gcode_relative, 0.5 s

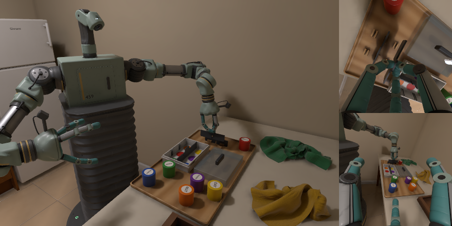R 471 -123 1066, -14 99 -7, 96 11 -27, 142, tips 0 -82 147, 71 41 147, -71 41 147. L 398 459 905, 18 9 -98, 98 -11 17, 0, tips 0 7 145, 8 -5 146, -6 -2 145. Base. Camera 1115 -216 1384, -80 48 -37, 52 86 -1

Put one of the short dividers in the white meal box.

T1 G91 G1 X0.1 Y-0.3 Z-0.1
T2 G91 G1 X-4.9 Y-114.8 Z20.6 A-1.7 B4.7 C0.0 S35.5
